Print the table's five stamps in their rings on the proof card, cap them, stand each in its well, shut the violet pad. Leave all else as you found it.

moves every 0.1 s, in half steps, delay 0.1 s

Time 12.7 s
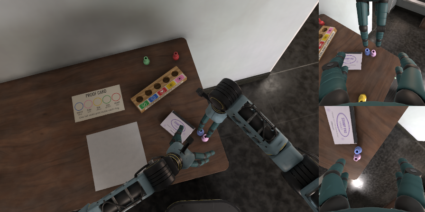C569 R529717324503600503568496573111t519434631i519566631m481566631r481434631e582682268 L507716300548571552574500433112t519566631i519434631m481434631r481566631e421681229

B502553499
B502547499
B502539499
B501532499
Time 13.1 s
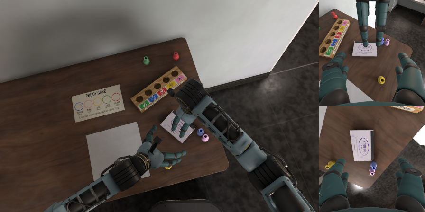C569 R507717324503600503568496573111t519434631i519566631m481566631r481434631e559682269 L485716301548571552574500432112t519566631i519434631m481434631r481566631e398681230

B501524500
B501516500
hold
hold
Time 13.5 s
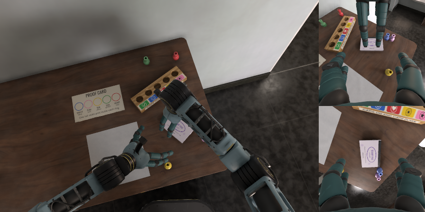C569 R498718324503600503568496573111t519434631i519566631m481566631r481434631e548682269 L476716301548571552574500432112t519566631i519434631m481434631r481566631e387681230

hold
hold
hold
hold
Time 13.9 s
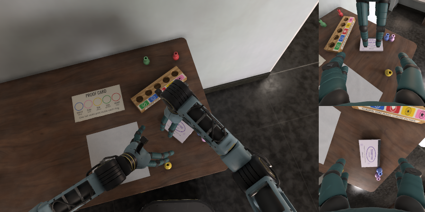C569 R499718324503600503568496573111t519434631i519566631m481566631r481434631e548682269 L477716301548571552574500432112t519566631i519434631m481434631r481566631e387681230

hold
hold
hold
R501534498t500511500i500489500m500489500r500511500 L501518498t500489500i500511500m500511500r500489500
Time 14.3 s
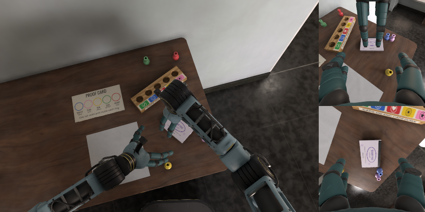C569 R499718324503600503568496573111t519434631i519566631m481566631r481434631e548682269 L477716301548571552574500432112t519566631i519434631m481434631r481566631e387681230

R500570497t500505502i500493503m500493503r500507503 L500538497t500488500i500512500m500512500r500488500
R500604497t500516504i500474505m500474505r500526505 L500554497t500489500i500511500m500511500r500489500
R500612497502498501500t500503499i500498499m500498499r500502499 L500554497t500491499i500510499m500510499r500490499
R500598497t500499498i500503497m500503497r500497497 L500544497t500492501i500513502m500513502r500487502
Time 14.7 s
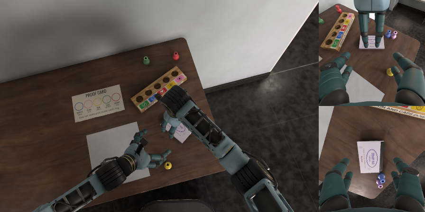C569 R498730325503600502568496573089t519446634i519551635m481551635r481449635e547684267 L476722301548571552574500432091t519553631i519446631m481446631r481554631e387682229

R500572497t500496497i500508496m500508496r500492496 L500530497t500497500i500503500m500503500r500497500
R500544497t500499499i500502499m500502499r500498499 L500516497t500490500i500514500m500514500r500486500
R500524497t500517502i500476502m500476502r500524502 Lt500479498i500530496m500530496r500471496
Rt500502500i500499500m500499500r500501500 Lt500495500i500507500m500507500r500493500
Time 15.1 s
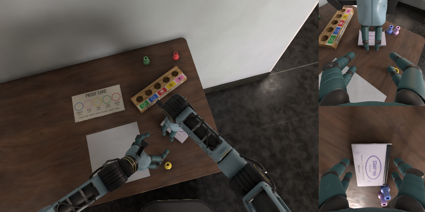C569 R498742324503600503567496574095t519444631i519556632m481556632r481444632e546686265 L476727301548571552574500432069t519543631i519458632m481458632r481542632e388683227

Rt500509501i500486501m500486501r500514501 Lt500509500i500489499m500489499r500511499
Rt500492498i500510497m500510497r500491497 Li500481500m500481500
Rt500494499i500508498m500508498
Ri500510498m500510498r500491498
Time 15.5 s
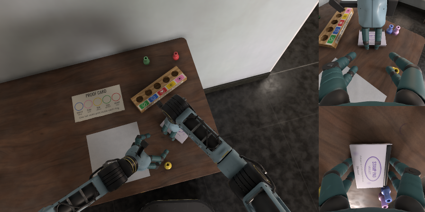C569 R498743324503600503567496574084t519449632i519549632m481550632r481450632e546686264 L476728301548571552574500432074t519546631i519456631m481456631r481544631e388683227

Ri500504499m500504499r500496499
Rt500511500i500489500m500489500r500512500
Ri500488500m500488500r500512500
Rt500510500i500489500m500489500r500512500
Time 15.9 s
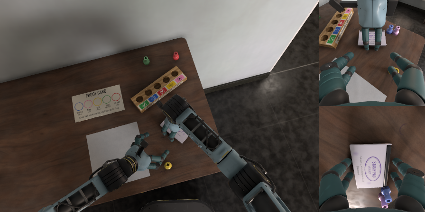C569 R498743324503600503567496574083t519451632i519550631m481551631r481450631e546686264 L476728301548571552574500432079t519548631i519452631m481452631r481547631e388683227

Rt500505500i500501500m500496500r500504500
Rt500512499i500480499m500480499r500520499
Rt500527496i500457492m500458492r500541492
Rt500537492i500442481m500443482r500555482
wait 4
R503498500499500502500
R503496500496500505500
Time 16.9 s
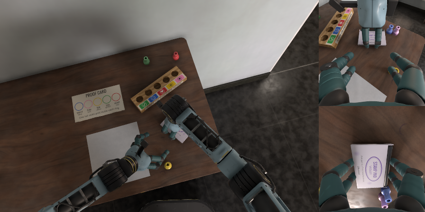C569 R498743324503600503567496574073t519457631i519546631m481546631r481456631e546686264 L476728301548571552574500432079t519548631i519452631m481452631r481547631e388683227

R503494500492500507500
R503494500490500510500
R504496501487500510500
R504496501485500514500 L510502507
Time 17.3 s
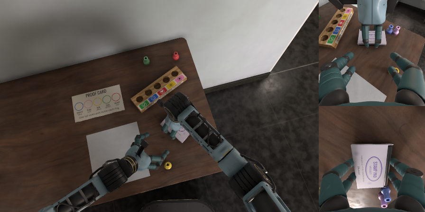C569 R498742325499600499567501574073t519457631i519546631m481546631r481457631e546685265 L476728301548571552574500432079t519548631i519452631m481452631r481547631e388683227

R506494502484500515500 L521504518
R506494502482500517500 L535508534
R506494502481500518500 L547512548
R506494502481502518500 L550514550
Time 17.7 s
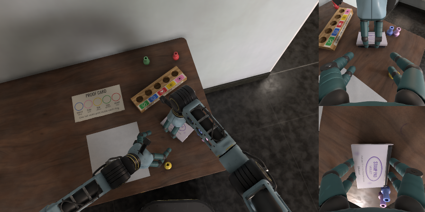C569 R498741325490599489567514573072t519457631i519545631m481545631r481457631e546684267 L479728303548571552574500432079t519548631i519452631m481452631r481547631e392685229

R506494502481500518500 L546512545
R506494502484500515500 L536508535
R504496501488500513500 L525504524
R503498500491500508500 L515502514
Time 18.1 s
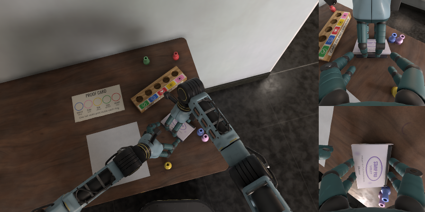C569 R499739325480595478564530571071t519457631i519545632m481545631r481457631e546681270 L487731312548571552574500432079t519548631i519452631m481452631r481547631e400690236

hold
hold
hold
hold
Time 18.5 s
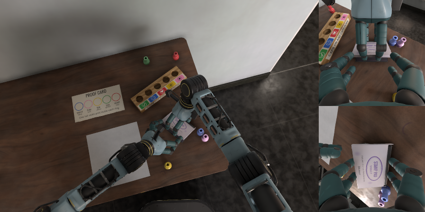C569 R499739326476594474563535569070t519458631i519545632m481544632r481457631e545680271 L489731314548571552574500432079t519548631i519452631m481452631r481547631e403691237

hold
L510508507503500500500e506500509
L518516516505500496500
L525522524506500495500
L524522525506500495500
L520520520506500495500
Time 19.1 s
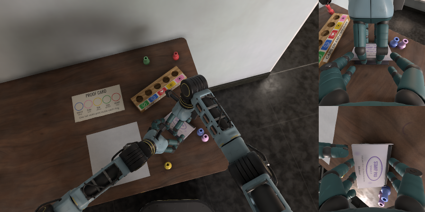C569 R499739326476594474563535569070t519458631i519545632m481544632r481457631e545680271 L491733316549569553574500432079t519548631i519452631m481452631r481547631e405691239

L516516515
L510510507502500497500
L506504502
hold
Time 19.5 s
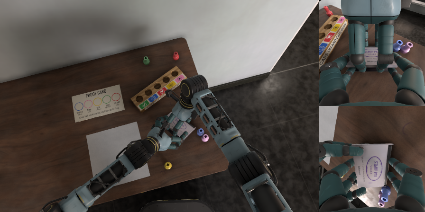C569 R499739326476594474563535569070t519458631i519545632m481544632r481457631e545680271 L494737320551566555574500432079t519548631i519452631m481452631r481547631e408692240

hold
hold
R501498498500500500500
hold
hold
